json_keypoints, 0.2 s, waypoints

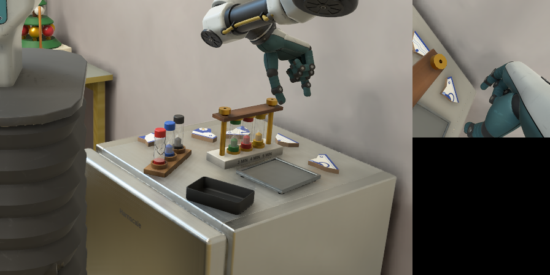R 308 -563 888, -33 -27 -90, 56 -83 4, 40, tips 15 9 125, 15 85 126, 6 44 74, -10 41 67, -22 39 60. Base. Camera -928 -201 1251, 93 -14 -34, -13 -99 5
{"arm": {"points": [348.1, -531.4, 996.4, 291.5, -538.6, 886.6, 325.1, -588.4, 889.0], "thumb": [15.2, 9.1, 124.6], "index": [14.7, 84.8, 125.5], "middle": [6.0, 43.6, 74.2], "ring": [-9.7, 40.5, 66.5], "little": [-21.6, 39.4, 59.9]}, "base": [0.0, 0.0, 0.000]}

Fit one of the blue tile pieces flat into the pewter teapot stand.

{"arm": {"points": [308.3, -639.2, 896.8, 293.9, -613.2, 776.8, 313.6, -669.6, 777.0], "thumb": [15.3, 8.5, 124.3], "index": [15.2, 84.4, 125.3], "middle": [6.0, 43.6, 74.8], "ring": [-9.7, 39.8, 66.2], "little": [-21.5, 38.8, 60.1]}, "base": [-0.1, 0.3, 0.000]}
